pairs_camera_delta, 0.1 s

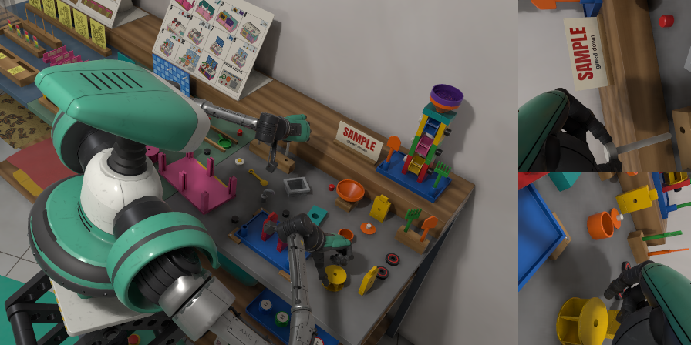R 189 246 1296, 28 88 37, 63 -47 62, 46, tips 15 5 124, 15 89 125, 6 43 74, -10 40 66, -22 39 60. L 94 -111 1528, -15 -7 99, -99 0 -15, 9, tips 15 -29 124, 15 -61 126, 6 -45 63, -11 -42 56, -22 -42 51. Base. Camera 1079, 10 -73 -67

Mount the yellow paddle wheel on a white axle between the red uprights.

R: position x=+0 y=+5 z=+5 rotation rx=+0.5 ry=+0.3 rz=-0.1 thumb thumb_x=+0 thumb_y=+0 thumb_z=+0 index index_x=+0 index_y=+0 index_z=+0 middle middle_x=+0 middle_y=+0 middle_z=-1 ring ring_x=+0 ring_y=+0 ring_z=+0 little little_x=+0 little_y=+0 little_z=+0 | L: position x=+0 y=+0 z=+0 grip=-9 thumb thumb_x=+0 thumb_y=-11 thumb_z=-3 index index_x=+1 index_y=+11 index_z=-3 middle middle_x=+0 middle_y=+0 middle_z=+0 ring ring_x=+0 ring_y=+0 ring_z=+0 little little_x=+0 little_y=+0 little_z=+0
